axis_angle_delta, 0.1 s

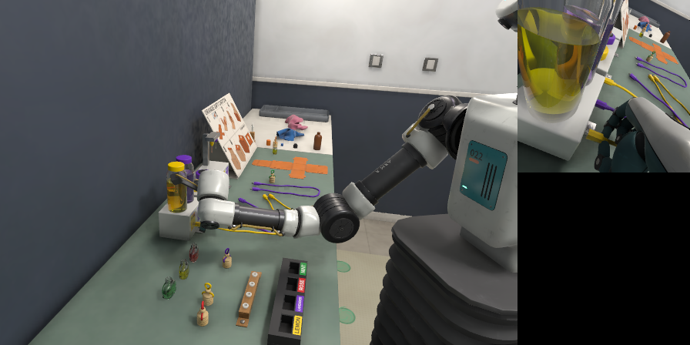R 551 -411 27, 22 -12 -97, -45 -89 0, 0, tips 16 37 106, 19 54 108, 7 45 63, -10 43 56, -22 42 51. Base. Camera 632 513 573, -22 -90 -37, -97 22 5

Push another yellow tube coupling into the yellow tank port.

position: 0.4 -0.1 0.1; rotation: 0.03 -0.66 0.75 0.1; thumb: 0.3 1.5 -0.9; index: 0.3 -1.5 -1.0; middle: 0.0 0.0 0.1; ring: 0.0 -0.1 0.0; little: 0.1 0.0 0.0
base: 0.0 0.0 0.0
